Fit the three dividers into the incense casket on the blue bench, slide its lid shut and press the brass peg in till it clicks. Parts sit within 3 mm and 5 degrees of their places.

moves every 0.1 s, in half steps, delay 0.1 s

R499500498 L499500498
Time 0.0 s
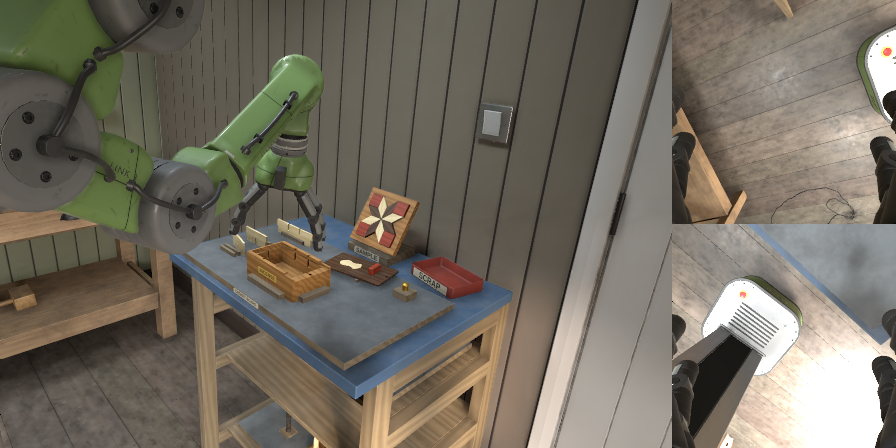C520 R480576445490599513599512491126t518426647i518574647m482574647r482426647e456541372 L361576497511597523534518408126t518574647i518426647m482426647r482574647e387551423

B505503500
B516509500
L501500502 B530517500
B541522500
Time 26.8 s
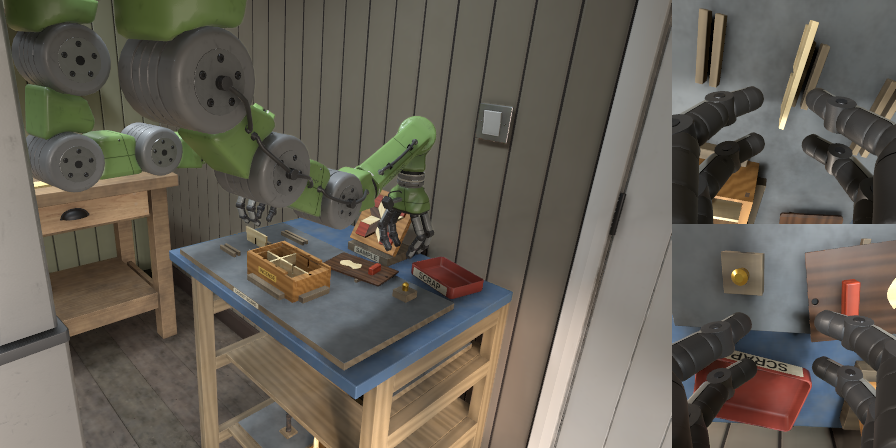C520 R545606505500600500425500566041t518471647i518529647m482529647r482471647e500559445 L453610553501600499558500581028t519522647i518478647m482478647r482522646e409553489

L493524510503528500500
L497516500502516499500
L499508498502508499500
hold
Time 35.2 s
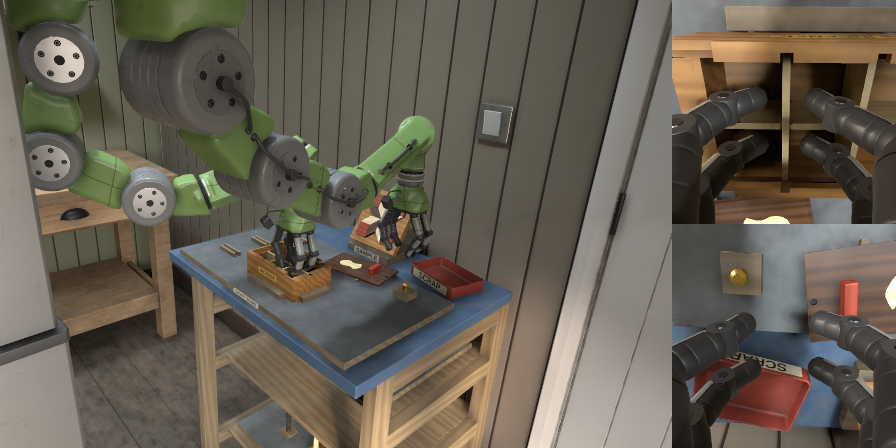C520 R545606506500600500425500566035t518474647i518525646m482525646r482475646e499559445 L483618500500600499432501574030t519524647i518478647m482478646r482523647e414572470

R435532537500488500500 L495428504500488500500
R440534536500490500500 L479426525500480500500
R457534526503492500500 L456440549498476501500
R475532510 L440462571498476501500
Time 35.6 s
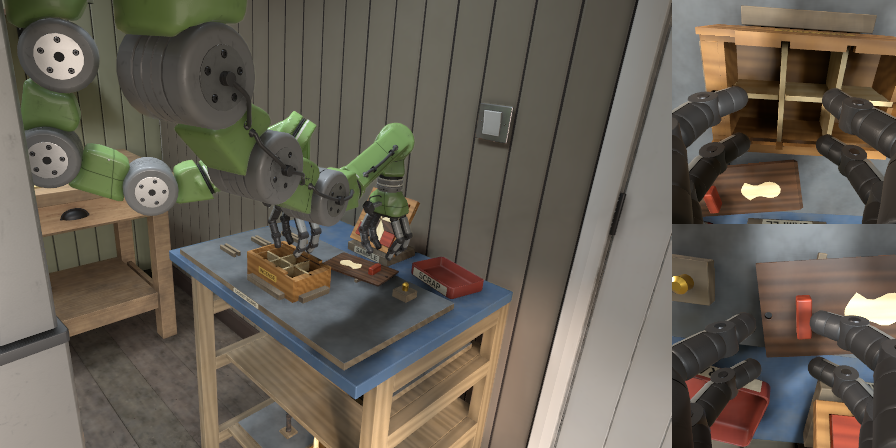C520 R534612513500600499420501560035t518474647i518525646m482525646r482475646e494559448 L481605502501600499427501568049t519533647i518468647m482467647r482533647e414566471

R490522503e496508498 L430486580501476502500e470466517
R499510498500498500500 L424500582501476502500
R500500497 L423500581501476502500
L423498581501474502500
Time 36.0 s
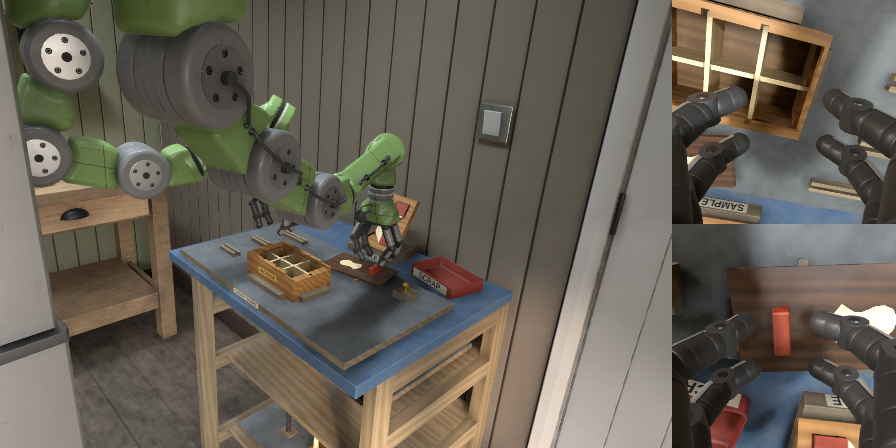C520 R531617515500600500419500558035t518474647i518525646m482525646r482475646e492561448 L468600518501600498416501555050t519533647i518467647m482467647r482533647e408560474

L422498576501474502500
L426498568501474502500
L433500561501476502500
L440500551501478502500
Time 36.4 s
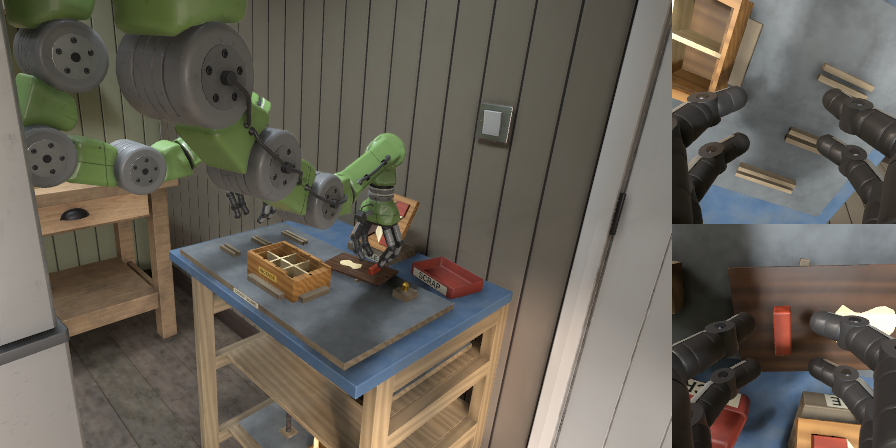C520 R531617514500600500418500558035t518474647i518525646m482525646r482475646e492561448 L452600534501600498408501538050t519533647i518467647m482467647r482533647e404559478

L446498544503480500500
L449498542503480500500
L449498542500480500500
L451498538500480500500
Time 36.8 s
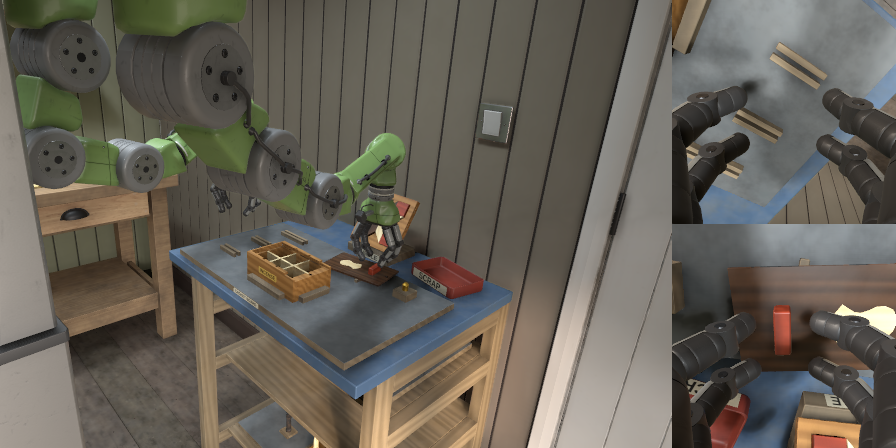C520 R531617514500600500418500558035t518474647i518525646m482525646r482475646e492561448 L439600545501600499402501522050t519533647i518467647m482467647r482533647e401560483

L454498536501482502500
L466500525501486502500
L479498515501492502500
L491498504
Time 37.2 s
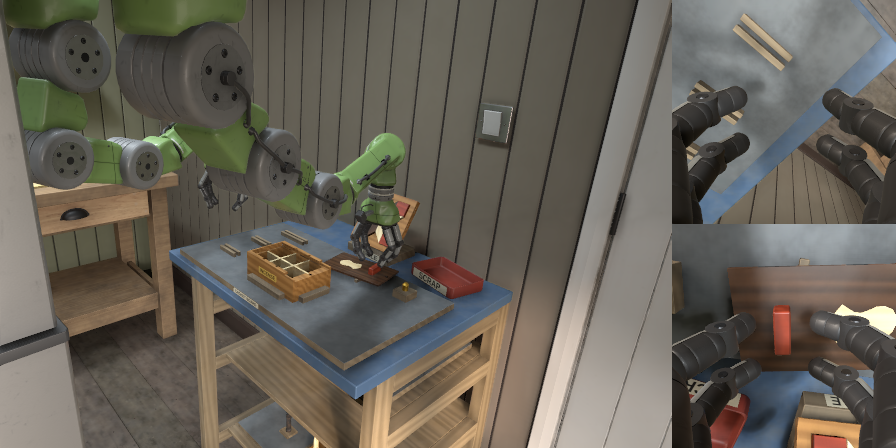C520 R531617515500600500418500558035t518474647i518525646m482525646r482475646e492561448 L431600552501600498401501511050t519533647i518467647m482467647r482533647e400560485

hold
hold
hold
hold
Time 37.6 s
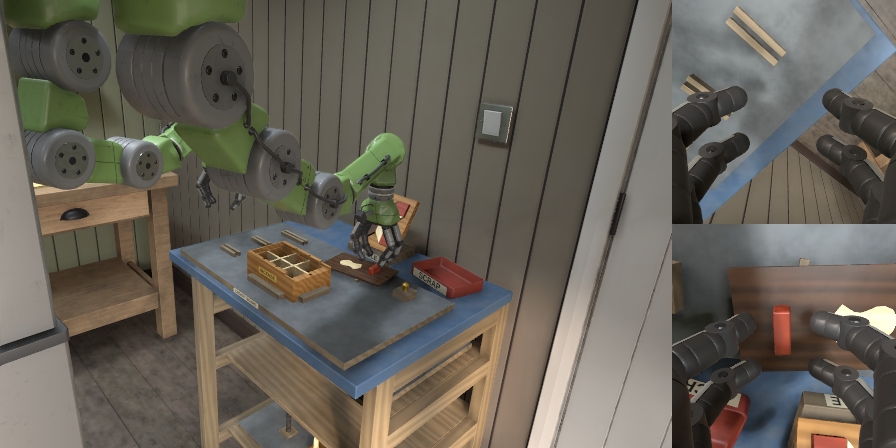C520 R531617514500600500418500558035t518474647i518525646m482525646r482475646e492561448 L430600553500600499401500510050t519533647i518467647m482467647r482533647e400560486

hold
L500498497
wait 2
R500516497t500505500i500495500m500495500r500505500
R500532497
R500536497t500505500 L500498497
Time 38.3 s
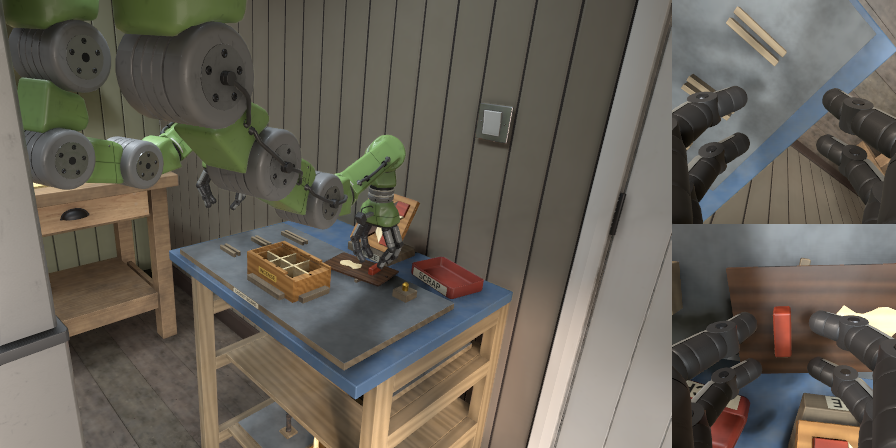C520 R531619515500600500418500558031t518476647i518524647m482524647r482476647e492561448 L430600553500600499401500510050t519533647i518467647m482467647r482533647e400560486

R500526497t500505500i500495500m500495500r500505500
R500514497t500505500i500495500m500495500r500505500
Rt500505500i500495500m500495500r500505500
R500498497t500505500i500495500m500495500r500505500
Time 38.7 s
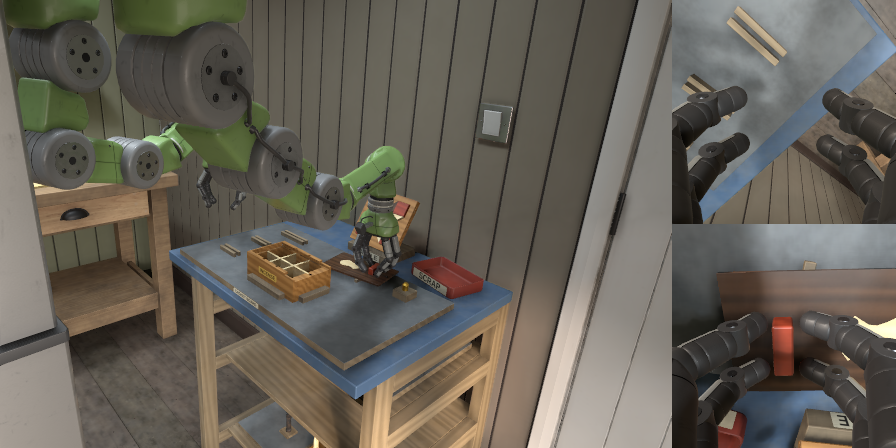C520 R531624515500600500418500558019t518483647i518518647m482518647r482482646e492562448 L431600553500600499401500510050t519533647i518467647m482467647r482533647e400560486

Rt500505500i500495500m500495500r500505500
Rt500505500i500495500m500495500r500505500
R499500498t500503500i500498500m500495500r500505500
Rt500507497i500490496m500490496r500509496
Rt500520489i500471484m500472484r500528484
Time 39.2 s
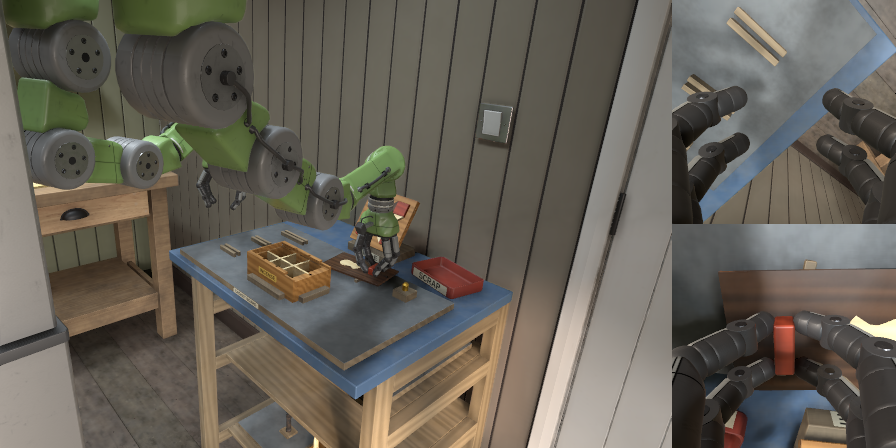C520 R531624515500600500418500558011t518487647i518514647m482514647r482486647e492561448 L430600553500600499401500510050t519533647i518467647m482467647r482533647e400560486

R499498496t500531480i500457470m500458470r500542470
R499490496t500533477i500454465m500455465r500545465
R500474497500502500500t500532478m500456466r500544466
R498458497
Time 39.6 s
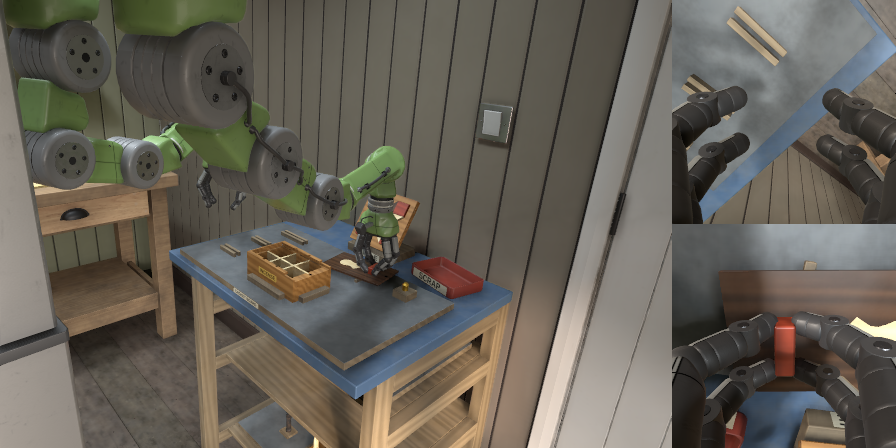C520 R531624515500600500418500558007t518490646i518513646m482512646r482489645e492562447 L431600553500600499401500510050t519533647i518467647m482467647r482533647e400560486

R496436488500504500500t500531479r500543467
R492422476500506500500
R486436443499508498500
R478464412499508498500
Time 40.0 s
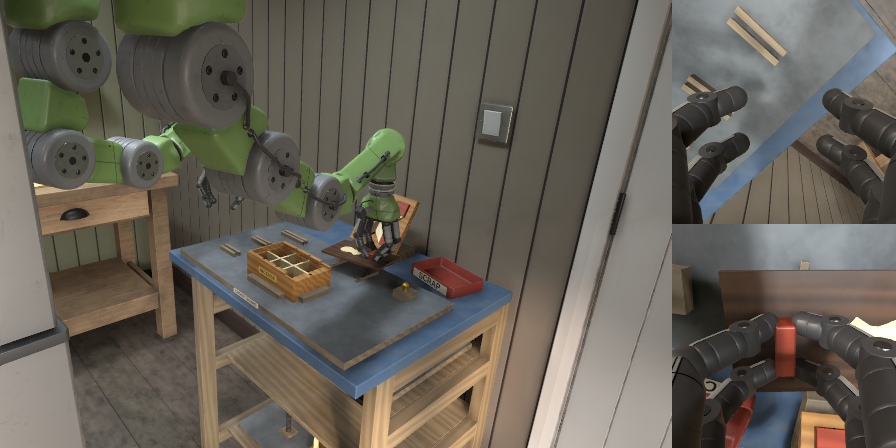C520 R530612513500600500420500560007t519490645i518513646m482512646r482489645e492562446 L430600553500600499401500510050t519533647i518467647m482467647r482533647e400560486

R472488392498508501500
R472496389498508501500 L499496496
R472500387498510501500
R471500388497510500500
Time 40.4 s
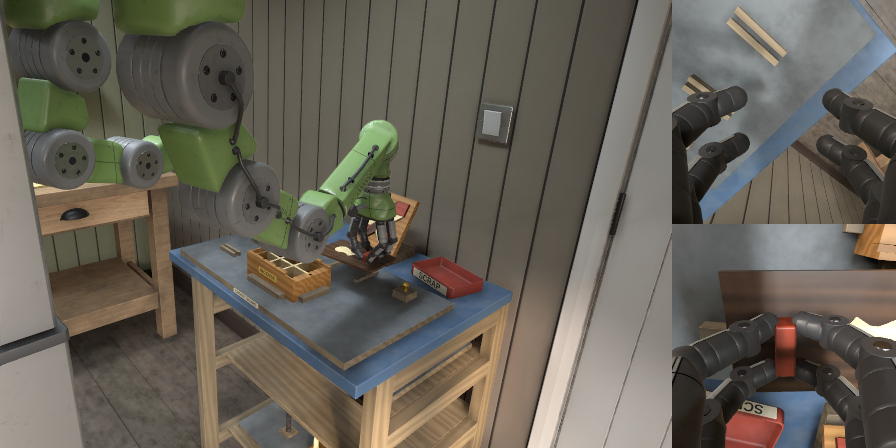C520 R526608494501600500424501565007t519490645i518513646m482512646r482489645e486572432 L430600553500600499401500510050t519533647i518467647m482467647r482533647e400559486

R470500391496510501500
R474502396496510501500
R480510414497508502500
R484518437498508501500
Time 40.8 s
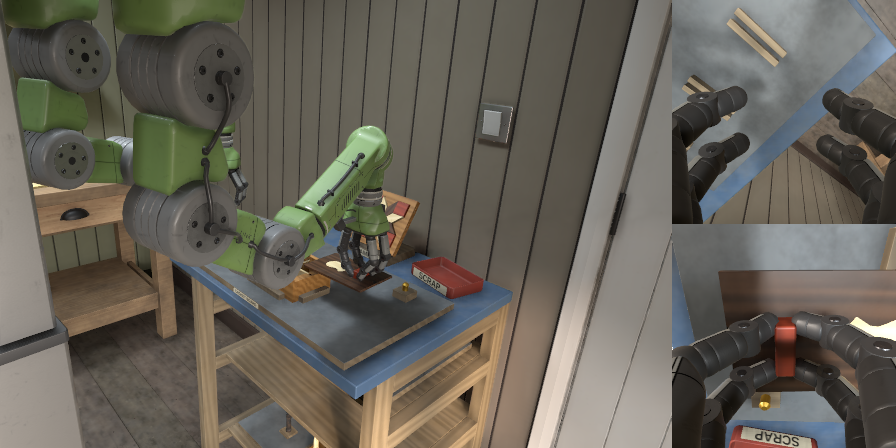C520 R520608472502600500428501570006t519490645i518513646m482512646r482489645e477573414 L430600552500600499401500510050t519533647i518467647m482467647r482533647e400559486

R490522465
R495520484
R499512496
R499504498
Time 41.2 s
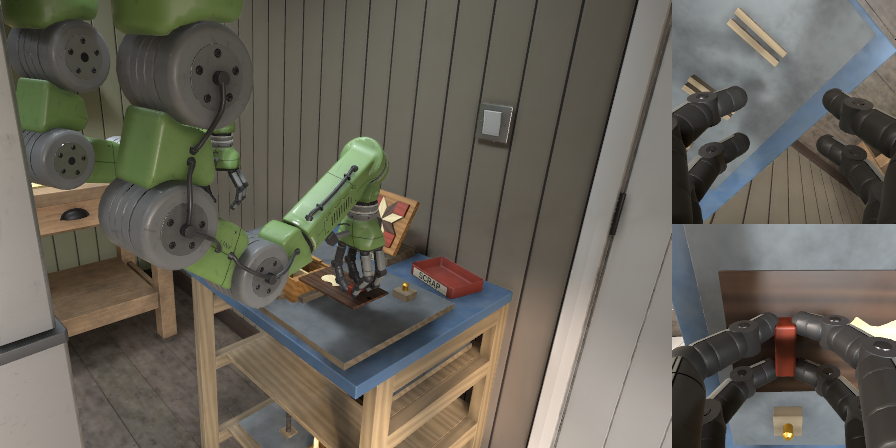C520 R518611463501600499431501572006t519490645i518513646m482512646r482489645e472577407 L430600552500600499401500510050t519533647i518467647m482467647r482533647e400559486

hold
hold
hold
R497502500500498503500
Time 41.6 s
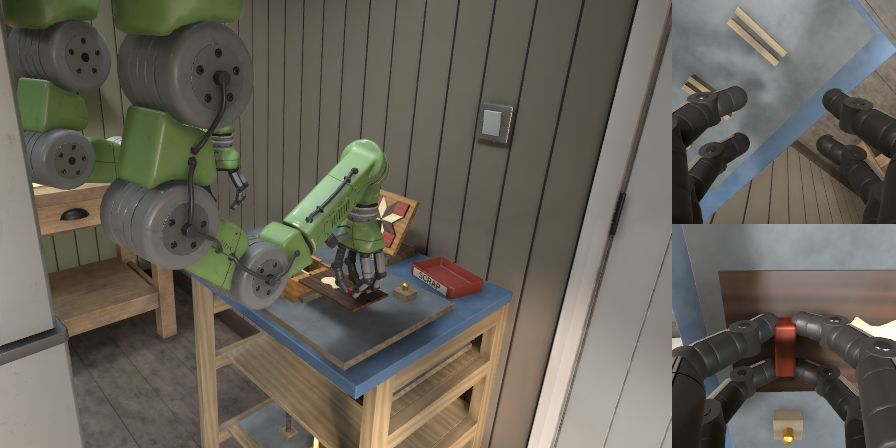C520 R518612463501600499431502572006t519490645i518513646m482512646r482489645e472577407 L430600553500600499401500510050t519533647i518467647m482467647r482533647e400559486

R495504504501496504500
R494502505
R492500506
R490498507e500494503
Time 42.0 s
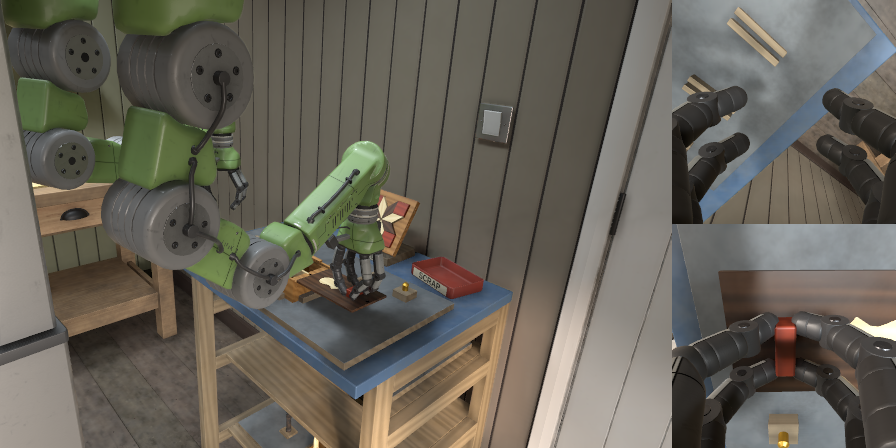C520 R517613464499600499430500571006t519490645i518513646m482512646r482489645e473577407 L431600553500600499401500510050t519533647i518467647m482467647r482533647e400559486

R490498507
R492498506t500531480i500454464m500455465
R492500506
R491500509
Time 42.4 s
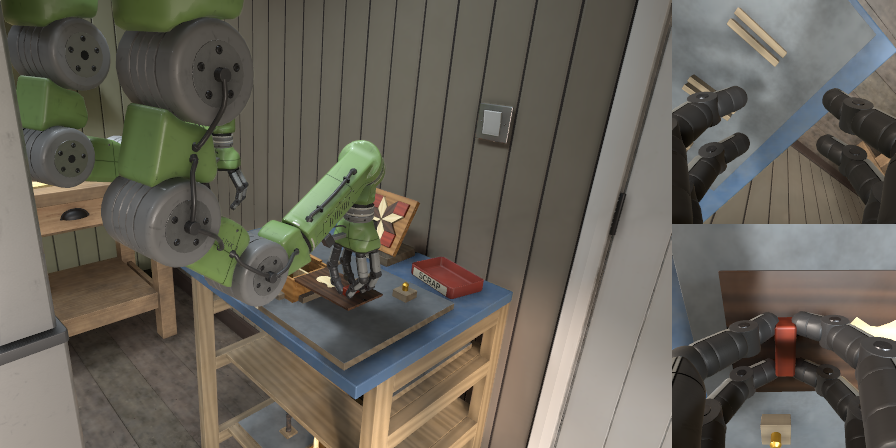C520 R515613466499600499430500571006t519490645i518513646m482512646r482489645e472576408 L430600552500600499401500510050t519533647i518467647m482467647r482533647e400559486

R491500509
R492502506
R491502504
R492500506
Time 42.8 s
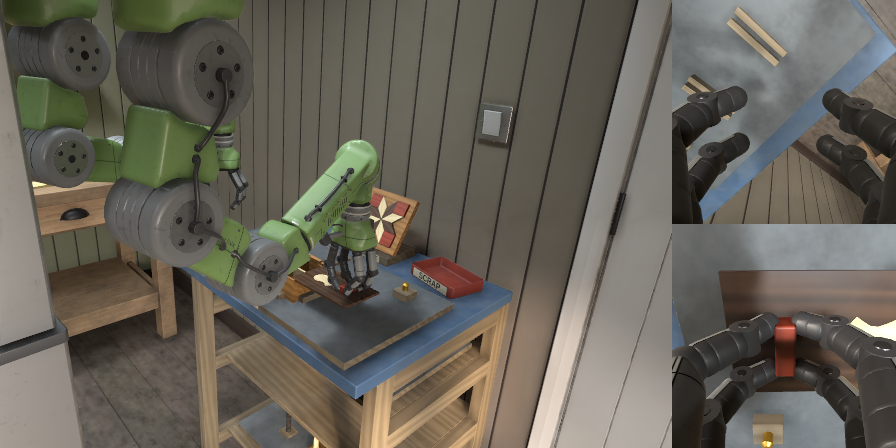C520 R513614468499600499430500571006t519490645i518513646m482512646r482489645e472577409 L430600553500600499401500510050t519533647i518467647m482467647r482533647e400559486

R490498507
R490500507
R490500507
R493500507
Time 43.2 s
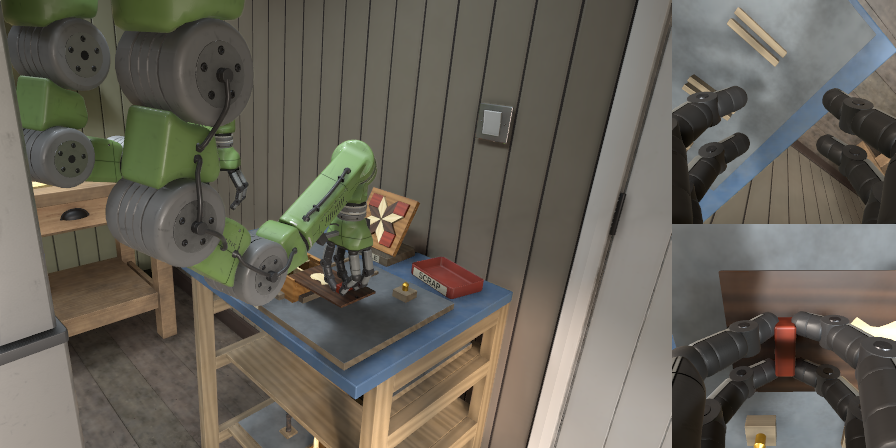C520 R512614469499600499430500571006t519490645i518513646m482512646r482489645e472577409 L430600553500600499401500510050t519533647i518467647m482467647r482533647e400559486

R492498506
hold
hold
R499500498
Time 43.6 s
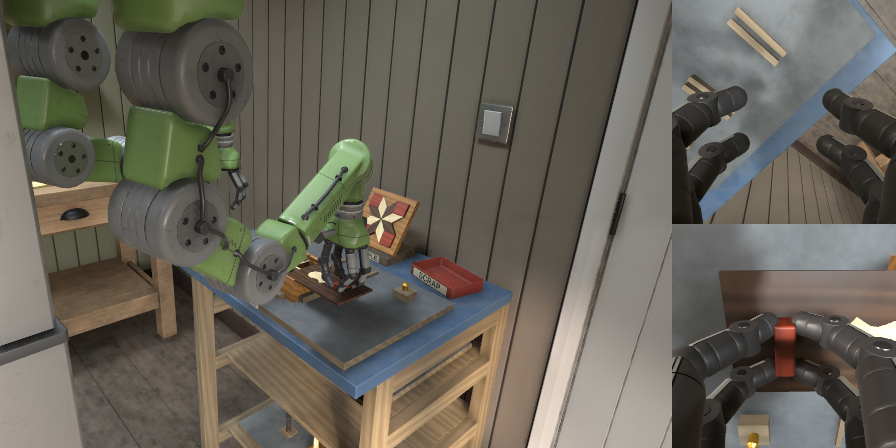C520 R510614471499600499430500571006t519490645i518513646m482512646r482489645e472577410 L430600553500600499401500510050t519533647i518467647m482467647r482533647e400559486

hold
R497500500
R488500511501500502500
R475500523
R464500536503500500500
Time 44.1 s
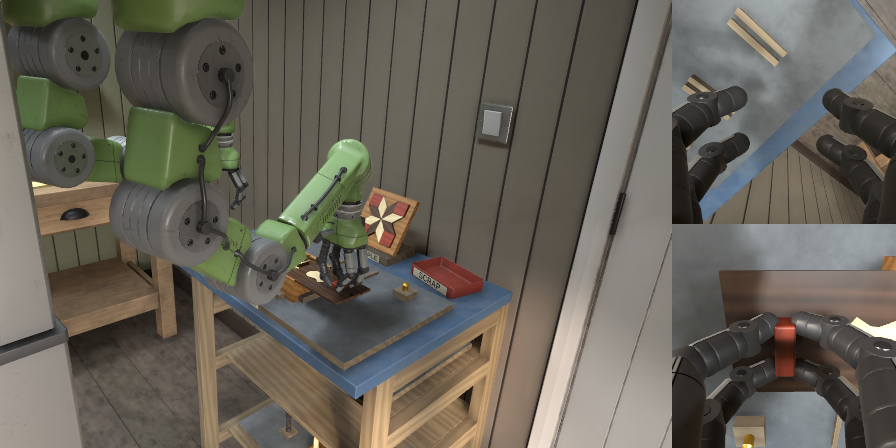C520 R509614472499600500430499571006t519490645i518513646m482512646r482489645e472577410 L430600552500600499401500510050t519533647i518467647m482467647r482533647e400559486

R458500540
R457500543501500502500
R457498543
R457498543
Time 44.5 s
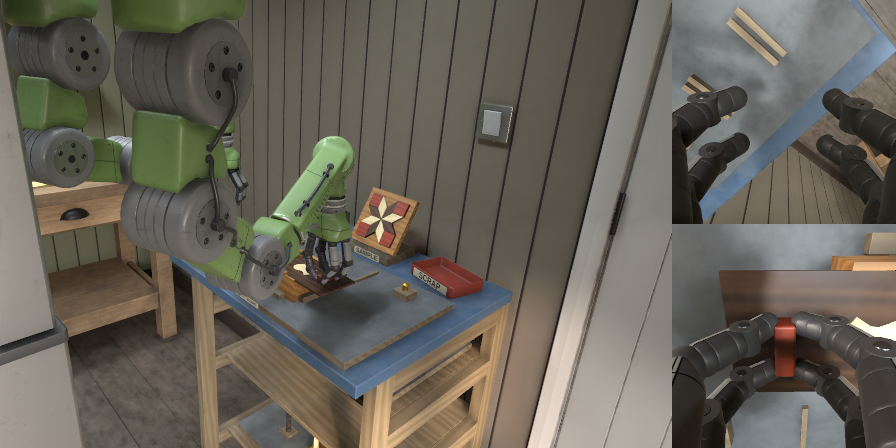C520 R501614481498600500430498571006t519490645i518513646m482512646r482489645e471578414 L430600553500600499401500510050t519533647i518467647m482467647r482533647e400559486

R456498542
R458498540
R461498538
R468500531
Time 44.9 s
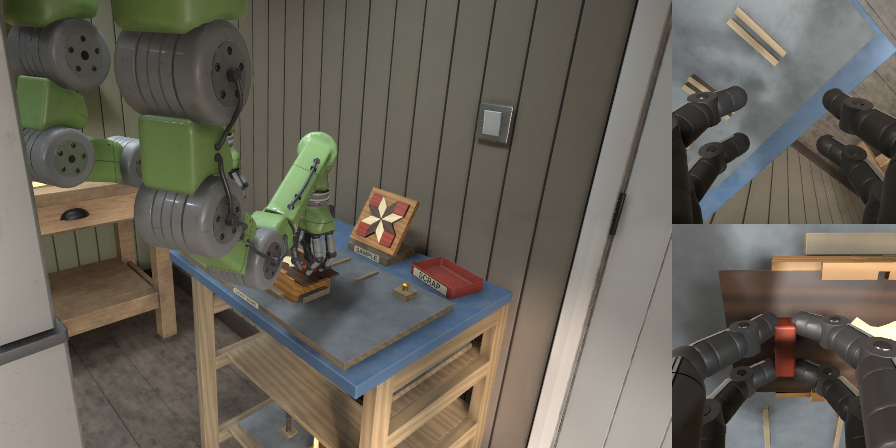C520 R492614490498600500430499571006t519490645i518513646m482512646r482489645e470578420 L430600553500600499401500510050t519533647i518467647m482467647r482533647e400559486

R476500522
R485498513
R490498507
R494500502
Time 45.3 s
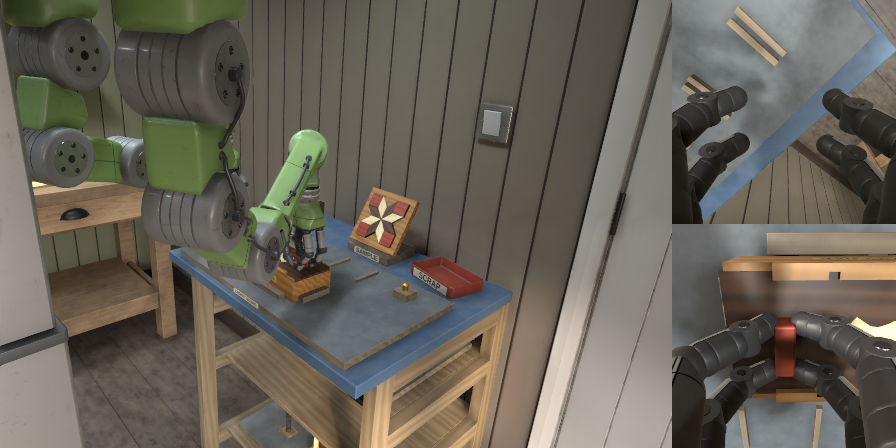C520 R487614495498600500430498571006t519490645i518513646m482512646r482489645e469577424 L430600553500600499401500510050t519533647i518467647m482467647r482533647e400559486

Rt500530481r500543468
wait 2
R500498497
Rt500524486i500462475m500464476r500535478
R500500497t500508496i500485494m500486494r500513494
Rt500499500i500500501m500500501r500500501
Rt500499500i500501500m500501500r500499500
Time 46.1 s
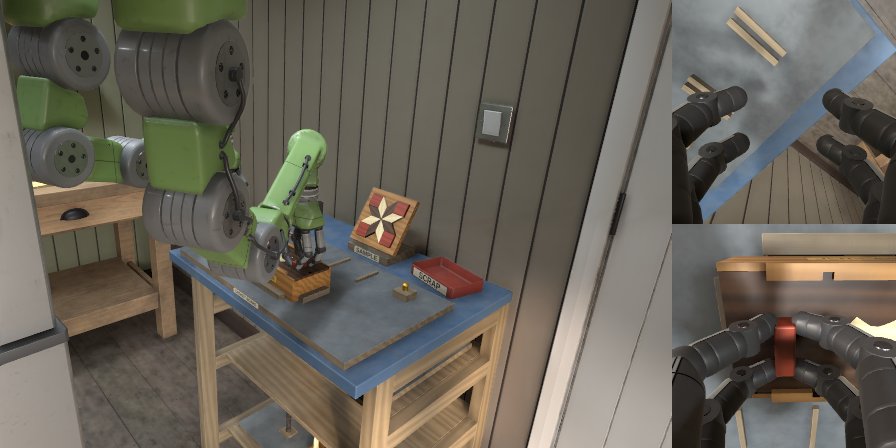C520 R487614495498600501430498571008t519489646i518513646m482512646r482488646e469577425 L430600553500600499401500510050t519533647i518467647m482467647r482533647e400559486

Rt500499500i500502500m500502500r500499500
Rt500499499i500502499m500502499r500499499e499494496
R500500497t500495500i500505500m500505500r500495500
R500498497t500487500i500513500m500513500r500486500
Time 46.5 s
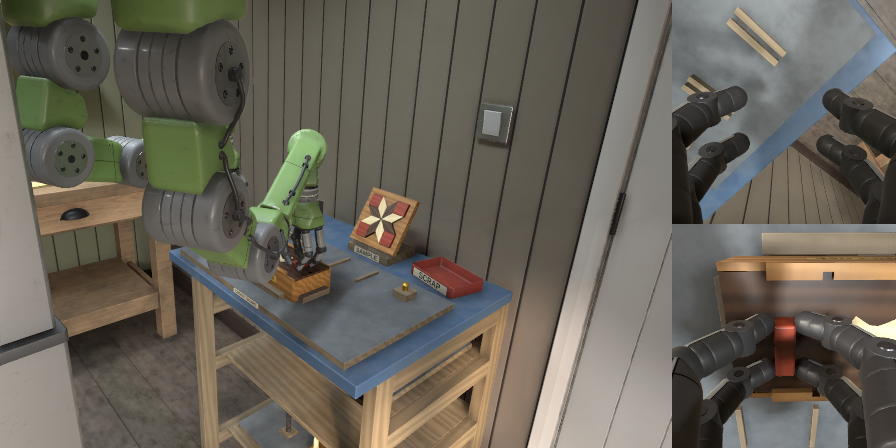C520 R487614495498600501430498571012t519487646i518515646m482514646r482486646e469577425 L430600553500600499401500510050t519533647i518467647m482467647r482533647e400559486

R499492498t500484501i500517500m500519500r500480501
R499478498i500511500m500514500r500480500
R505466496502500499500t500495500m500506500r500491500
R531472495506498495500t500499500r500500501
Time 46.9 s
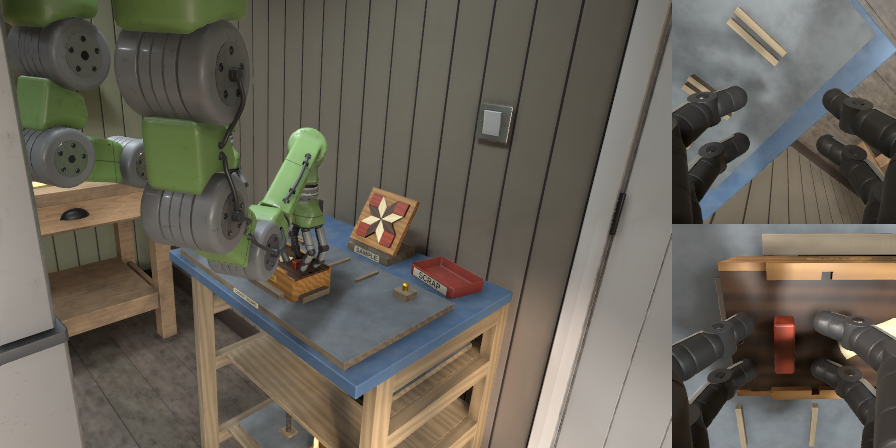C520 R487612495498600500430498571042t519472646i518529646m482530646r482470646e469576425 L430600553500600499401500510050t519533647i518467647m482467647r482533647e400559486

R563486494512498489500
R591494493515498484500
R605498491518496480500r500502500
R612500491519496479500
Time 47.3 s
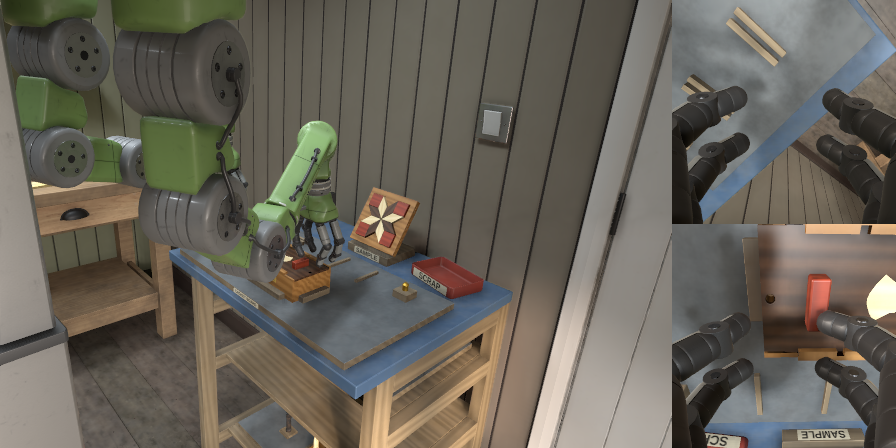C520 R498609495504600507429498570043t519471646i518530646m482530646r482469647e471577424 L430600553500600499401500510050t519533647i518467647m482467647r482533647e400559486

R612500491519496482500
R612498491517498483500
R612498491517498483500
R609500490517498483500
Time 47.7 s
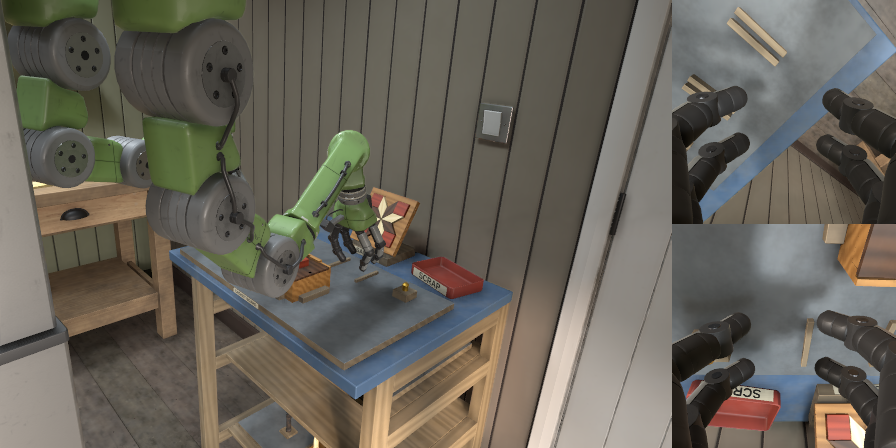C520 R522609494516597520427498568043t519471646i518530646m482530646r482470647e476580420 L430600553500600499401500510050t519533647i518467647m482467647r482533647e400559486

R605502491517496483500
R586508492515496484500
R563516494514498485500
R534520495510500490500
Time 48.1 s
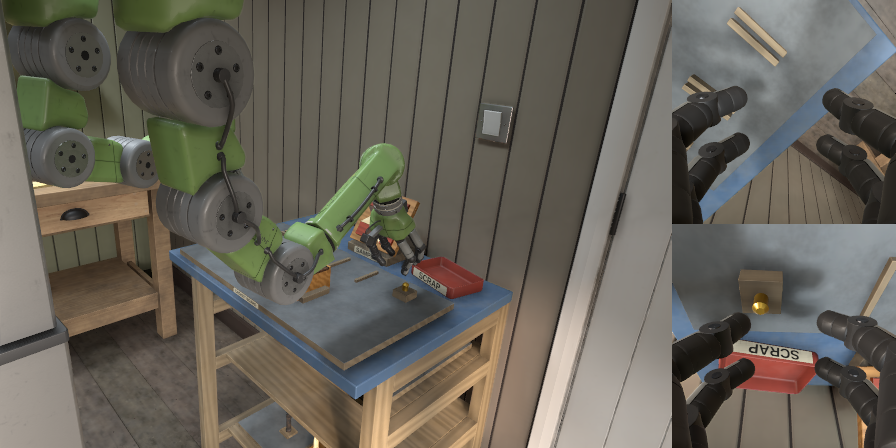C520 R543610493526591531425499566043t519471646i518530646m482530646r482470647e482581418 L431600553500600499401500510050t519533647i518467647m482467647r482533647e400559486

R510520497505500494500
R500512497
hold
R499498498502500499500
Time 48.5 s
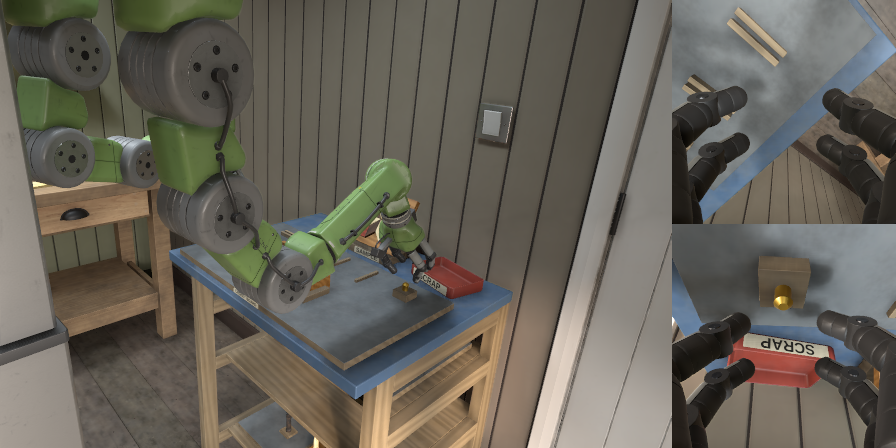C520 R548613492530589535425500566043t519471646i518530646m482530646r482470647e481583415 L430600552500600499401500510050t519533647i518467647m482467647r482533647e400559486

hold
hold
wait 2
R500500500
hold
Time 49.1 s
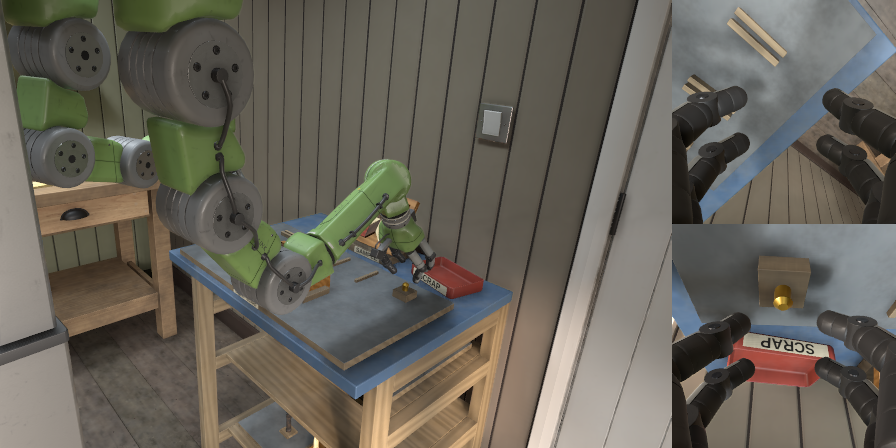C520 R548613492531588535425500566043t519471646i518530646m482530646r482470647e481583415 L430600553500600499401500510050t519533647i518467647m482467647r482533647e400559486

hold
hold
R502516503t500504501i500496501m500496501r500505500e504512505
R505532506499500498500
R504536505t500505500i500495500m500496500r500505500
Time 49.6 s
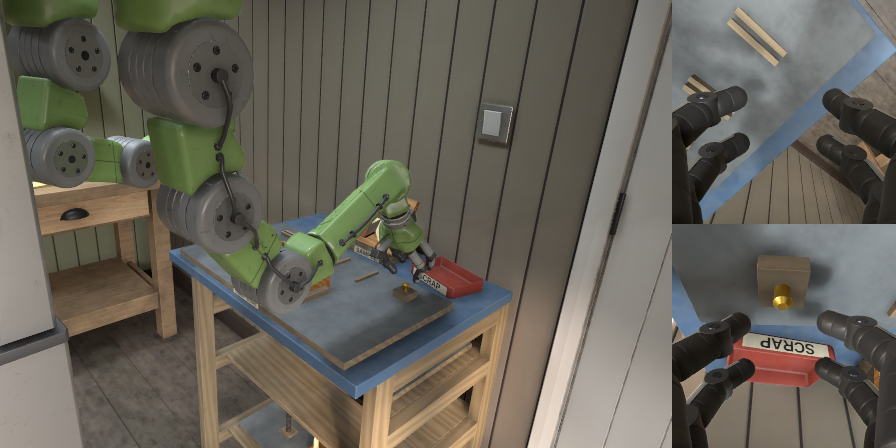C520 R548614493531588536425500566042t519471646i518530646m482530646r482470647e481584415 L430600553500600499401500510050t519533647i518467647m482467647r482533647e400559486

R505524504t500506500i500494500m500495500r500505500
R503514500t500506500i500494500m500495500r500505500
R499506498t500506500i500494500m500495500r500505500
Rt500506500i500494500m500495500r500505500
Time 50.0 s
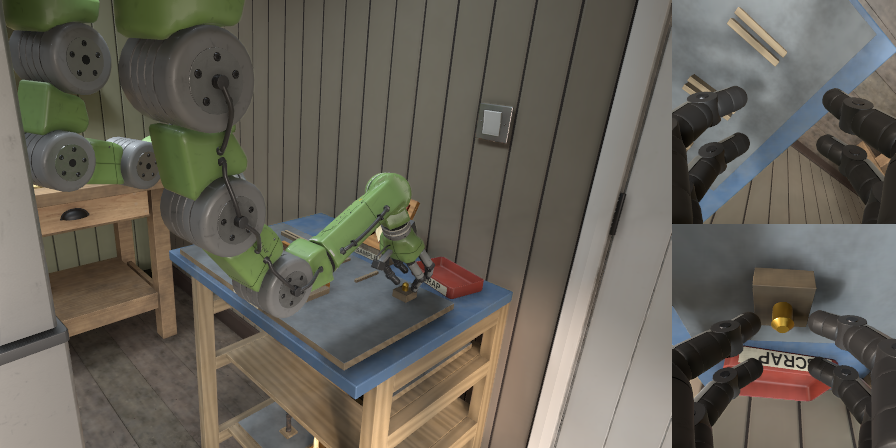C520 R549620494531588535425501566029t519478647i518523647m482524647r482477647e481585416 L431600553500600499401500510050t519533647i518467647m482467647r482533647e400560486

Rt500506500i500494500m500495500r500505500
Rt500506500i500499500m500495500r500505500
Rt500506500i500499499m500495500r500505500
Rt500501500m500495500r500505500
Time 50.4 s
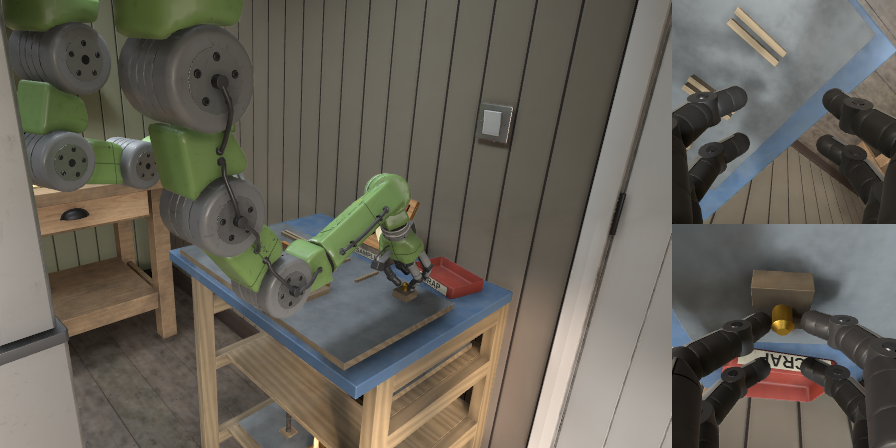C520 R549621494531588535425501566018t519486647i518520648m482518647r482483647e481585415 L430600553500600499401500510050t519533647i518467647m482467647r482533647e400560486

Rm500495500r500505500
Rt500499499m500495500r500505500
Rm500495500r500505500
Rm500495500r500505500
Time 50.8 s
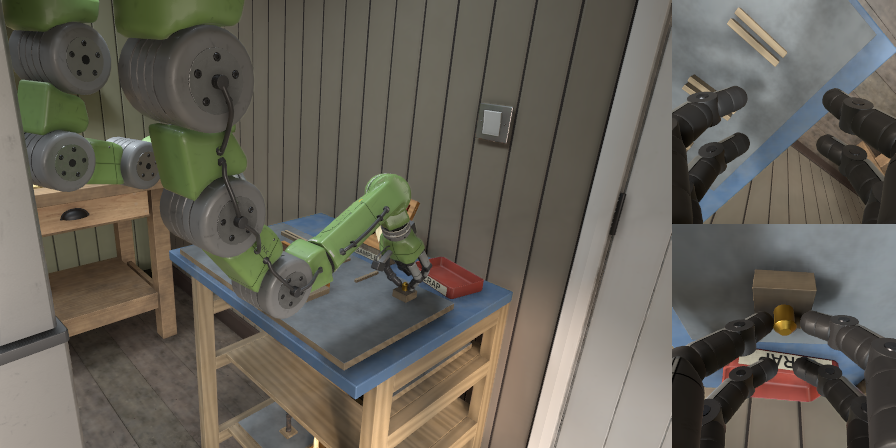C520 R549621494531588535425501566017t519486647i518519647m482513647r482488647e481585415 L431600552500600499401500510050t519533647i518467647m482467647r482533647e400560486

Rm500495500r500506500
Rm500494500r500505500
Rt500501500i500499500m500498499r500502499
Rt500510496i500485495m500486493r500513493
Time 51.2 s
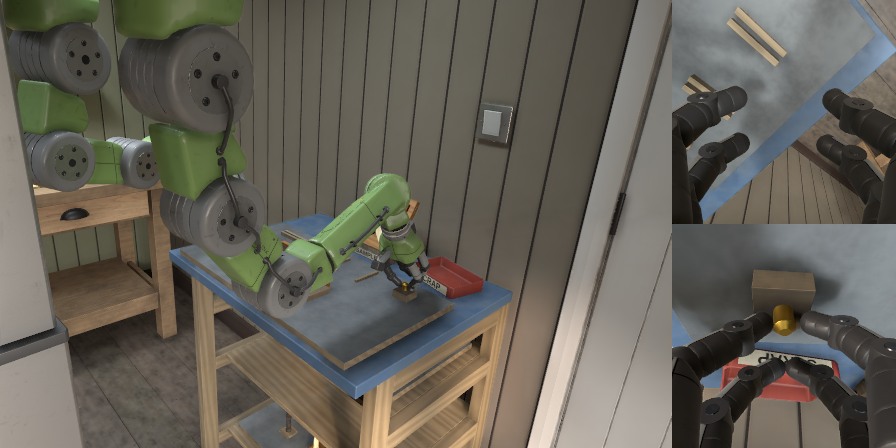C520 R549621494531588535425501566017t519486647i518519646m482508647r482494647e481585415 L430600553500600499401500510050t519533647i518467647m482467647r482533647e400560486

Rt500522489i500469485m500471481r500530481
Rt500532480i500457471m500458467r500542466
Rt500533479i500457469m500457464r500543463
R499496498
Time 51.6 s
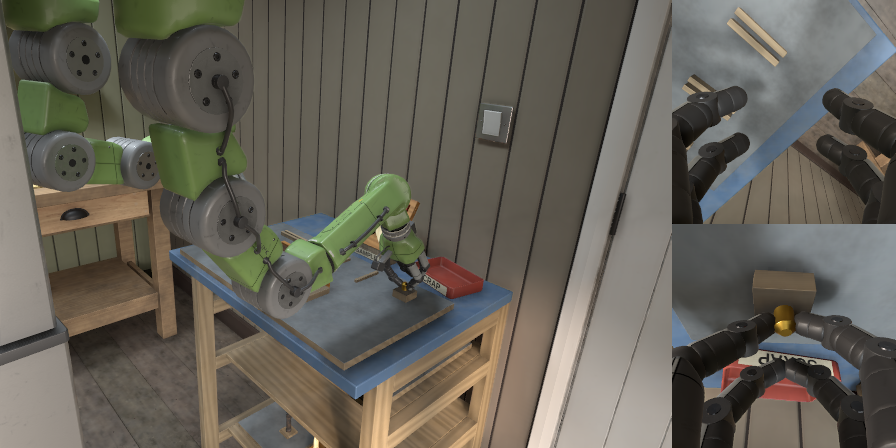C520 R549621494531588535425501566008t519489645i518514645m482506645r482496645e481585415 L431600553500600499401500510050t519533647i518467647m482467647r482533647e400560486

R499490498
R499474498500498500500
R499458498
R494434499500490500500
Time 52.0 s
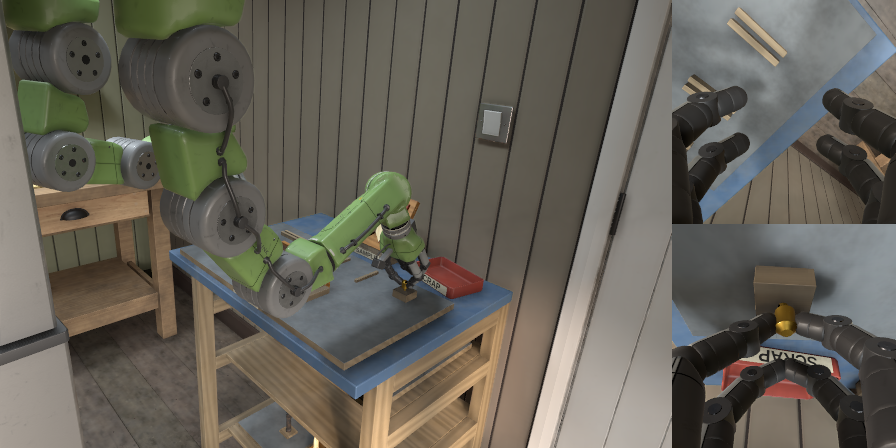C520 R549617494531588535424501565008t519490645i518514645m482505645r482496645e482584416 L431600553500600499401500510050t519533647i518467647m482467647r482533647e400560486

R484420499500480500500
R450434502500472500500
R412466502498468501500
R388488502500466503500
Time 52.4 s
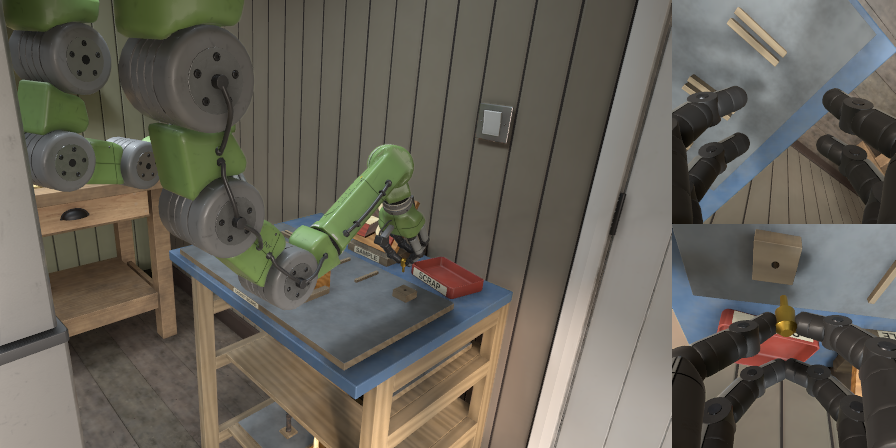C520 R545605495527588539417501556008t519490645i518514645m482505645r482496645e482583417 L431600553500600499401500510050t519533647i518467647m482467647r482533647e400560486

R382496501501466502500
R380500498500464500500
R382500494500462500500
R383502491500462503500
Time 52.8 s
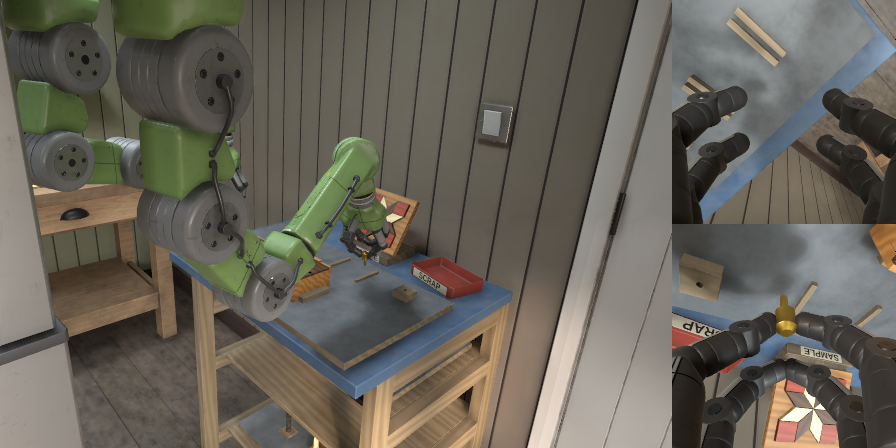C520 R521603495517588544406501535008t519490645i518514645m482505645r482496645e473586411 L430600553500600499401500510050t519533647i518467647m482467647r482533647e400560486

R387502488500464503500
R403504486500468503500
R427508488501474502500
R457514492501482502500
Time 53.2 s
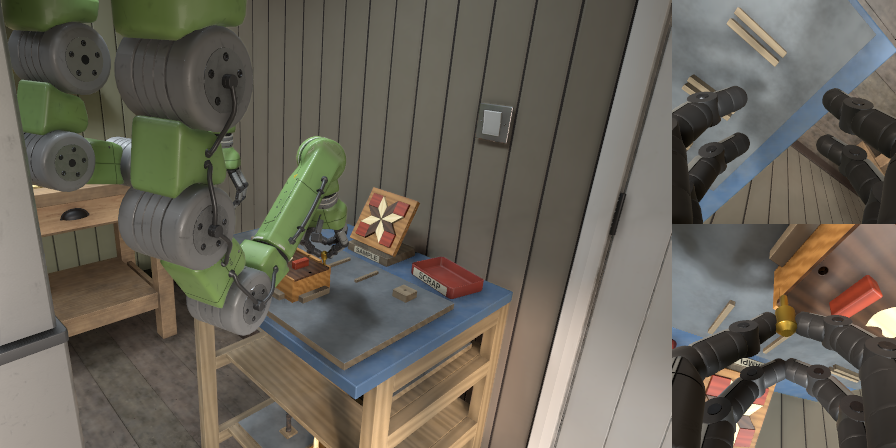C520 R499604493506588546401501511008t519490645i518514645m482505645r482496645e466587404 L430600553500600499401500510050t519533647i518467647m482467647r482533647e400560486

R479516495498488501500
R495512496498494501500
hold
hold
